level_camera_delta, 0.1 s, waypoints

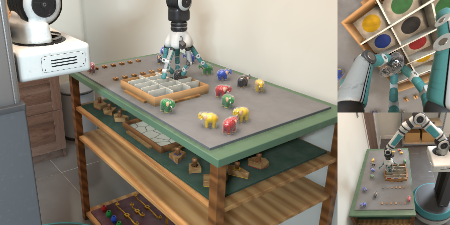R 36 449 1496, 0 100 -1, -67 1 75, 31, tips 0 -23 147, 103 -34 137, 14 19 146, -14 19 146, -104 -34 137. Base. Camera 522, 0 38 92, 100 0 0

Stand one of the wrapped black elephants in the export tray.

R501508500500500500485t500503498i500500500m499499499r501499499l497499498 B500499500
